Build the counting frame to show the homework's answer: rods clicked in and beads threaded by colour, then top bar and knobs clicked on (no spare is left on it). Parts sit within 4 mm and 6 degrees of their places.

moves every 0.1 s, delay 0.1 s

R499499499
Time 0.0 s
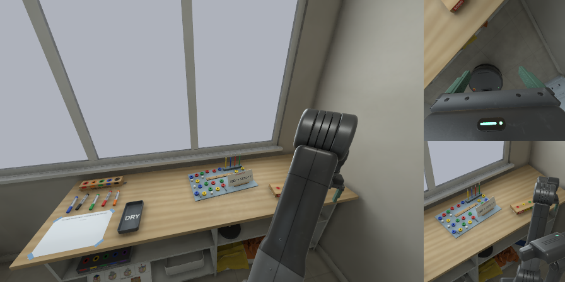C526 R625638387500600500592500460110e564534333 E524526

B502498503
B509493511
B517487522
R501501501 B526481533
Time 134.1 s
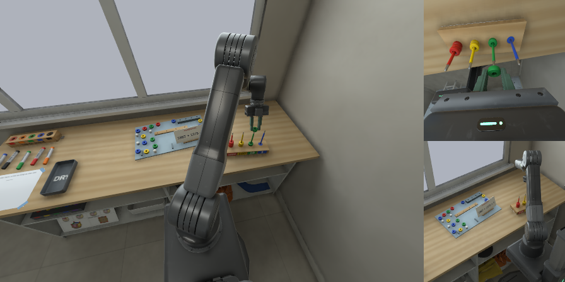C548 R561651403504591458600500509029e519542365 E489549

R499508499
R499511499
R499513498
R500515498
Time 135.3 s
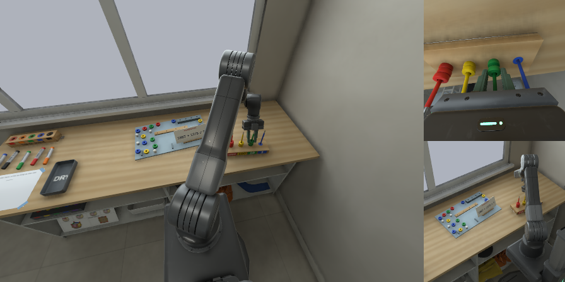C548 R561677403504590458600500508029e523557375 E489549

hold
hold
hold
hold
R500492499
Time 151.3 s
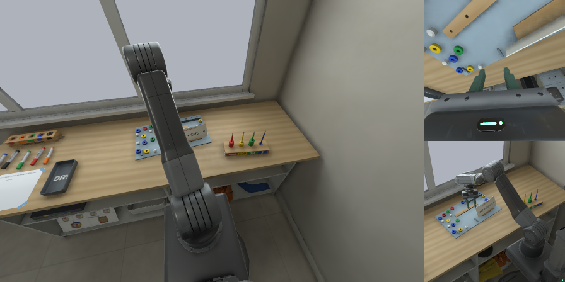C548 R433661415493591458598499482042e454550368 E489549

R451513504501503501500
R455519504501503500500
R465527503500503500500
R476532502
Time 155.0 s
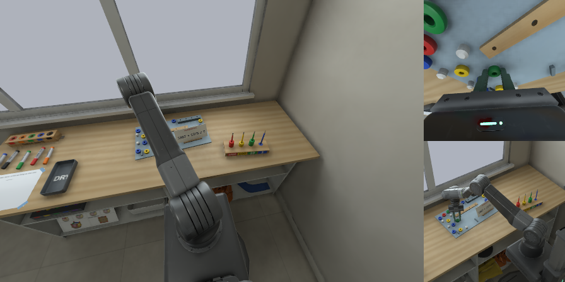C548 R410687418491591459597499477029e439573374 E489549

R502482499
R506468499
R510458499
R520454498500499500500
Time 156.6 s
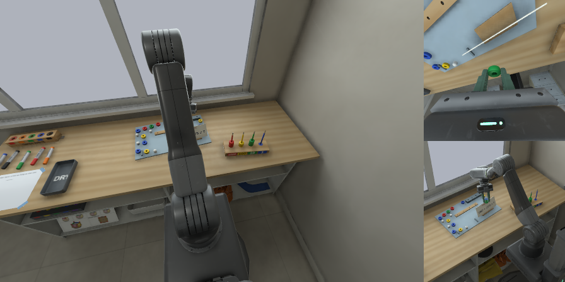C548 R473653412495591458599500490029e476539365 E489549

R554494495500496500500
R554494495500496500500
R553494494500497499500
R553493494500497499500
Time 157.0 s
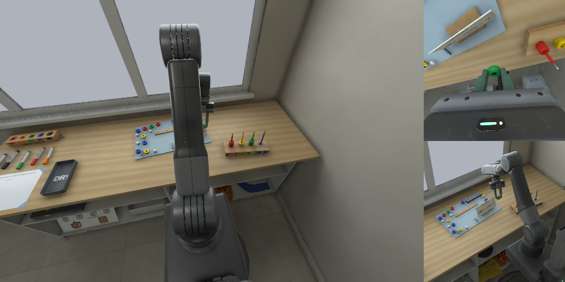C548 R497650409497591458600500495029e488537364 E489549

R554493494500496499500
R554494494500496500500
R553494494500497500500
R553493494500497499500
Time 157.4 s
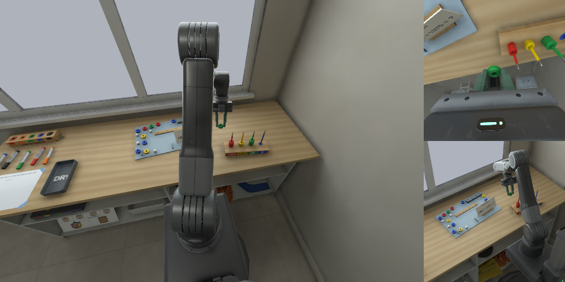C548 R521648407499591458600501500029e500536364 E489549

R553493494500497499500
R553494494500497499500
R552494494500496499500
R550497495
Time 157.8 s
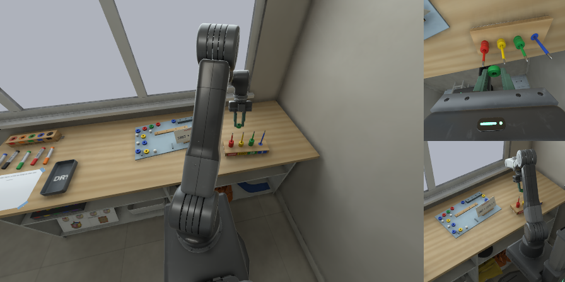C548 R545645405502591458600500504029e511538363 E489549

R544501495500497500500
R529509496
R513515497
R503513498
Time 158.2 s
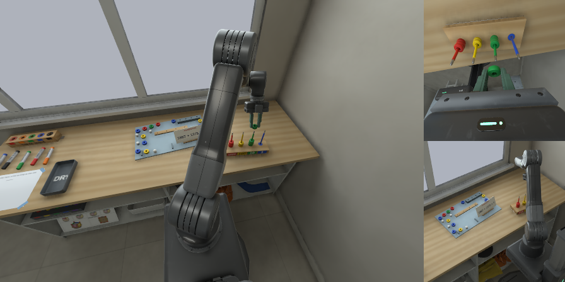C548 R561648403503590457600500508029e519542365 E489549

R500507499
hold
R499500499
hold
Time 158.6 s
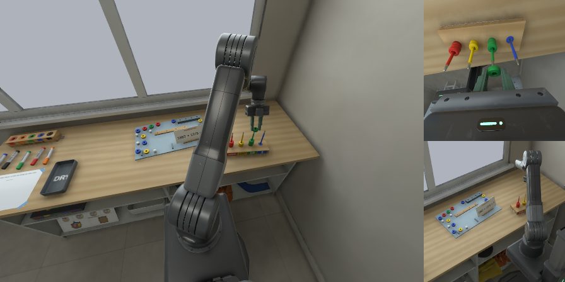C548 R562651403503590458600500508029e519543365 E489549

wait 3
R498499499
hold
R498499498
hold
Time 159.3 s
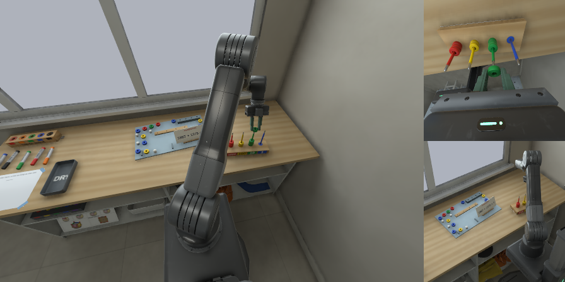C548 R561651403503590458600500508029e519543365 E489549

R499499499
hold
R499501500
R499505500
R499509500
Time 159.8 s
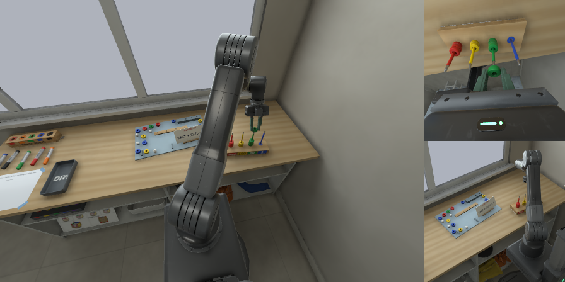C548 R561652403503590458600500508029e519543366 E489549

R500512499
R500515499
R499518499
R499521499
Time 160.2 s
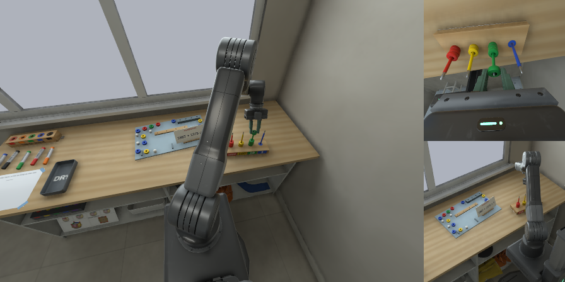C548 R561659403503590457600500508029e520547369 E489549

R499524499
R500524499
R500518498
R499510499501500500514
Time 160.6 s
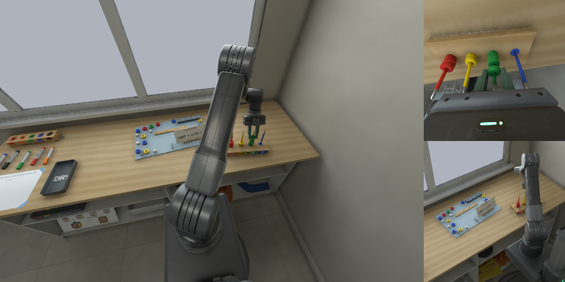C548 R561669403503590457600500508029e522552372 E489549

R499503499
hold
hold
hold
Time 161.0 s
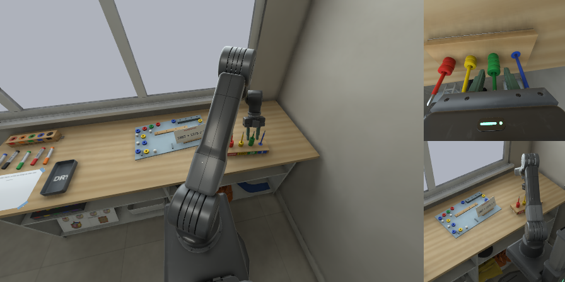C548 R561670403503591458600500508043e522553373 E489549

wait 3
R499492499
R499483499
R499471499
R497461500
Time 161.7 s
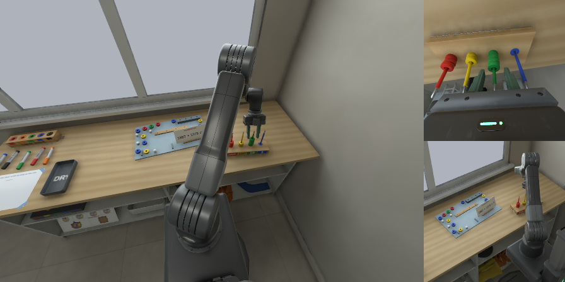C548 R561663403503591458600500508043e521549370 E489549

R489457505
R479461511
R467478517
R459497521
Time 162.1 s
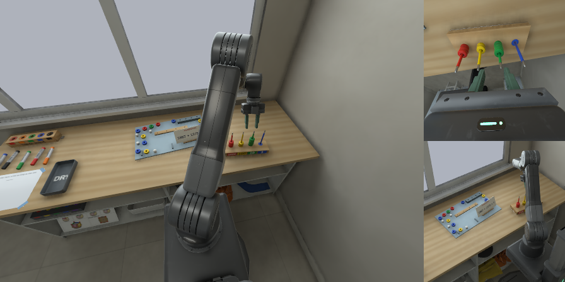C548 R553648408503591458600500508043e514542366 E489549

R456509523
R457513524
R457513523500500500500
R457514523
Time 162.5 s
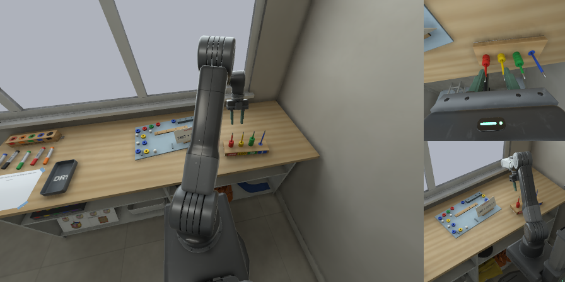C548 R534653419504591458600500508043e504547373 E489549

R457514523
R457514523
R457513523
R457514523
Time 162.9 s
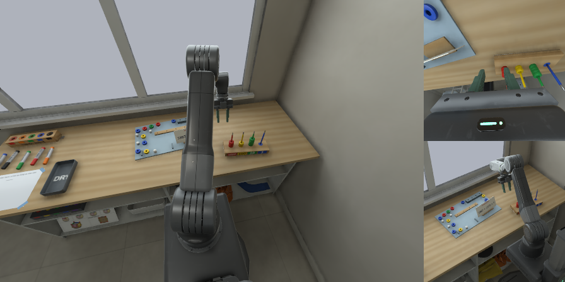C548 R515660430504590458600500508043e494555380 E489549

R457514523
R457514523
R457514523
R459516522
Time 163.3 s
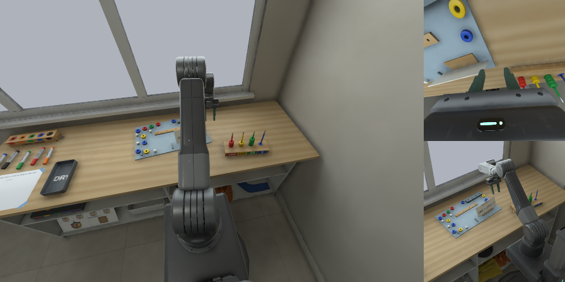C548 R496666441504590458600500508043e484567386 E489549

R466522518
R475527513
R486525508
R494519503
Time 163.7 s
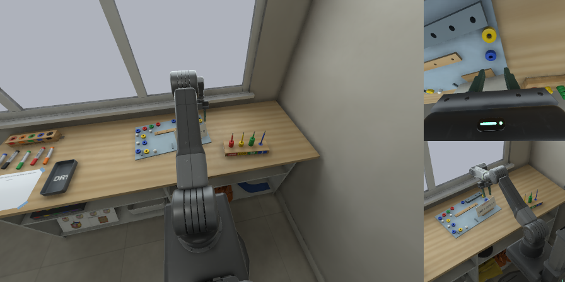C548 R484677447504590457600500508043e477580390 E489549

R498511500
R500506499
hold
hold
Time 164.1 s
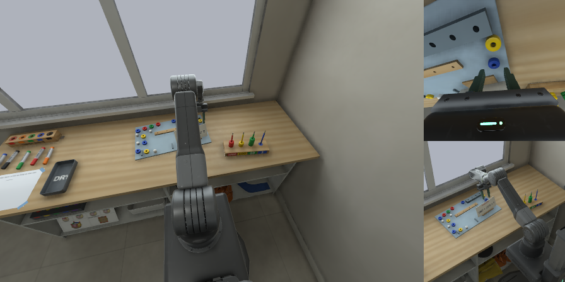C548 R484681447504591458600500508043e477582391 E489549

R500499499
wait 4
R501499499
hold
hold
hold
R500505499
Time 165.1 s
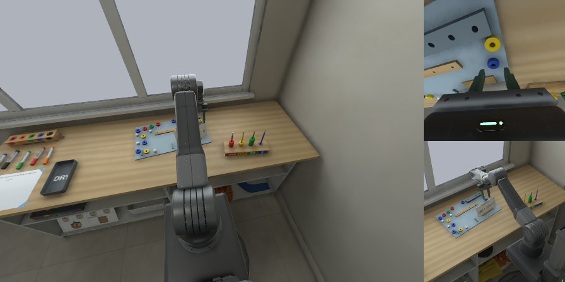C548 R484681447504591458600500508043e477582391 E489549

R499510499
R499512499
R500511499
R500508499
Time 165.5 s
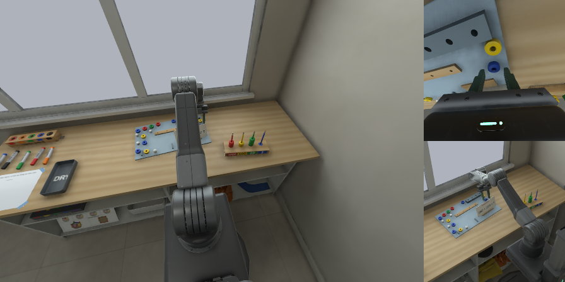C548 R484685447504591458600500508043e477586392 E489549

R500504499
R500501499
hold
R500499499500500500460
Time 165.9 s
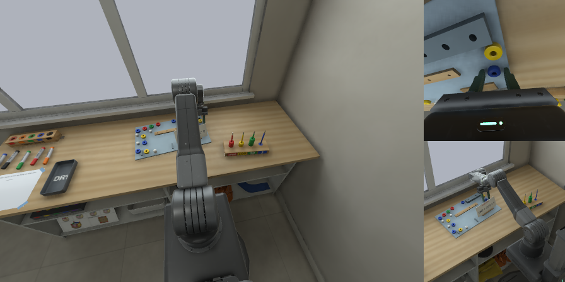C548 R484687447504591458600500508043e477586392 E489549

R500499499500500500460
R500500499500500500460
R500500499500500500460
hold
hold
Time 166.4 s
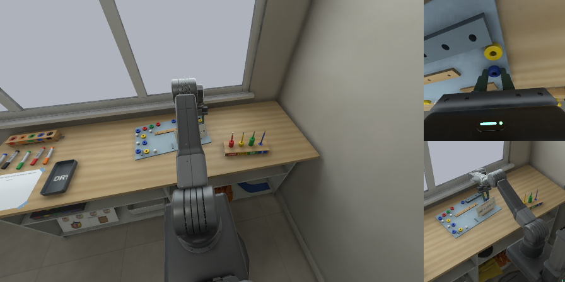C548 R484687448504591458600500508028e477587392 E489549

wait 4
R500492499
R501483499
R505469497
R510459495
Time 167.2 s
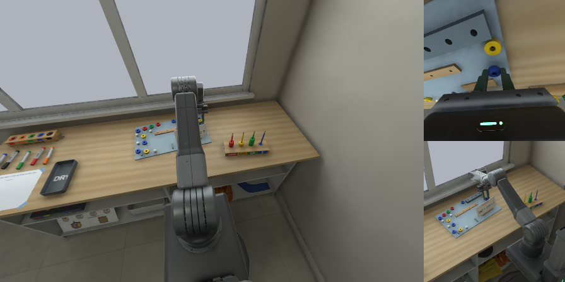C548 R485680447504591458600500508028e478581391 E489549

R519456490
R528460486
R537468482
R543477479
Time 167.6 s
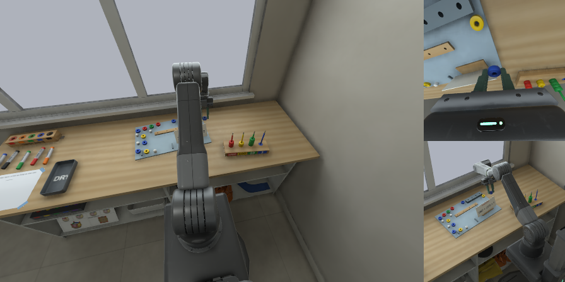C548 R497663442503591458600500508028e484565385 E489549

R546484478
R547487477
R547489477
R547489477
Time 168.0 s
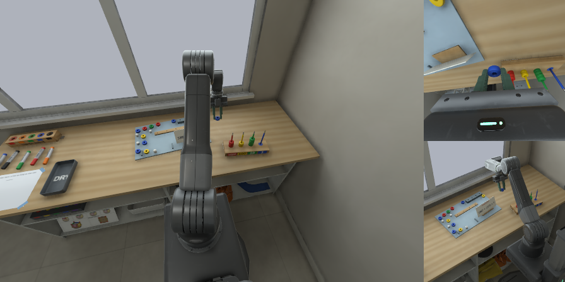C548 R517657432503591458600500508028e496556380 E489549

R547488478
R547488477
R547488477
R546488477
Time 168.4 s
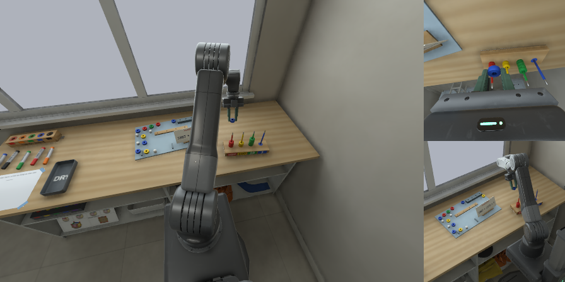C548 R538652422503591458600500508028e507549374 E489549

R546489477
R546488478
R547488478
R546489477
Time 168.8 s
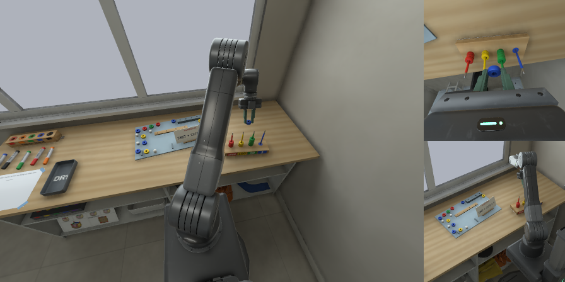C548 R559647412503591458600500508028e518546369 E489549

R543492478
R538497481
R524507488
R511514494
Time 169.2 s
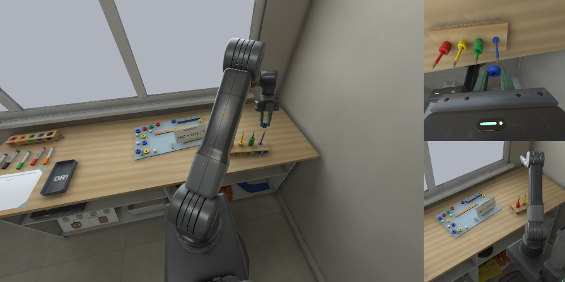C548 R575647405503591458600500508028e526546366 E489549

R503512497
R500507498
hold
R499500499501500500500
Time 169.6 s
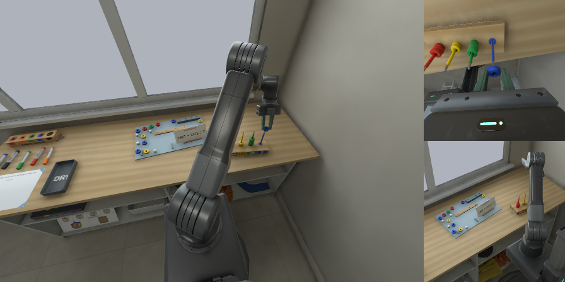C548 R576651404504590458600500508028e527548367 E489549

hold
hold
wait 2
R499498499
R498498499
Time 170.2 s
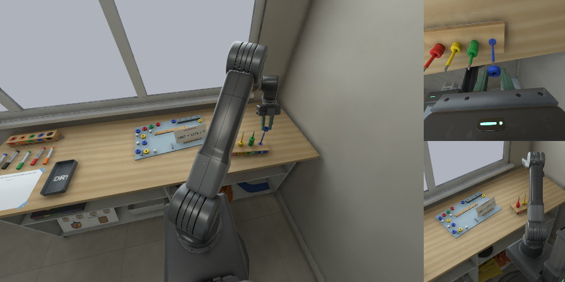C548 R576651404503591458600500508028e527548366 E489549

hold
hold
hold
R500504499
R500509499
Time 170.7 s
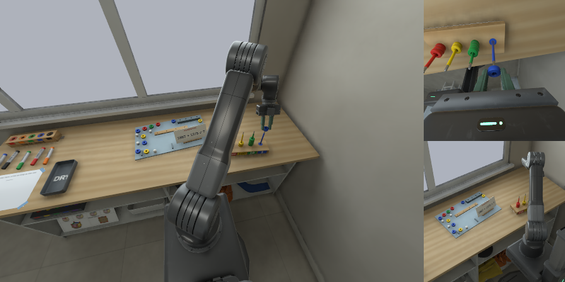C548 R576651404503591458600500508028e527548367 E489549

R499512499
R499514499
R499518499
R499522499
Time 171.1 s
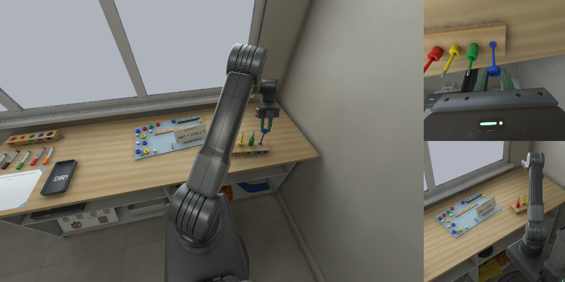C548 R576657404503591458600500508028e528552369 E489549

R500528499
R499535499
R499536499
R499532499
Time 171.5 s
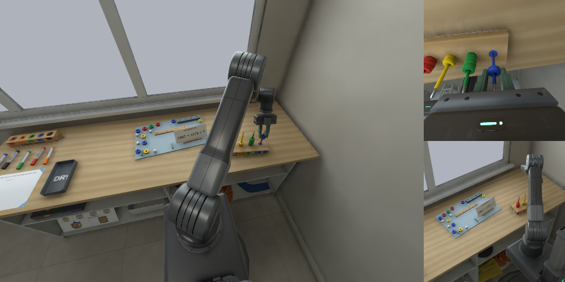C548 R576671404503591458600500508028e531560374 E489549

R500523499
R500514499500500500514
R499505499
R499501499
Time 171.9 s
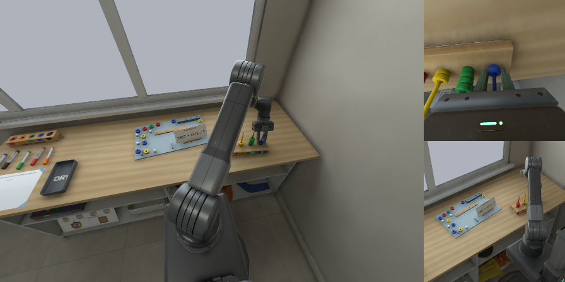C548 R576681404503591458600500508028e532565376 E489549

hold
hold
hold
hold
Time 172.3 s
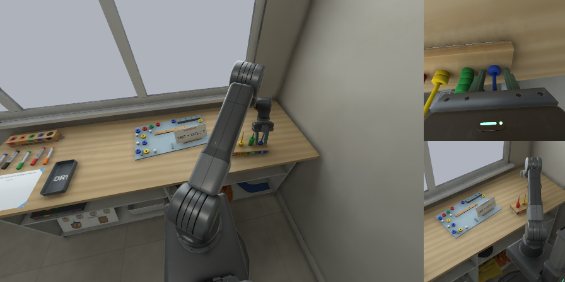C548 R576681404503591458600500508042e532565376 E489549

hold
R499491499
R499482499
R499468499
R499456499
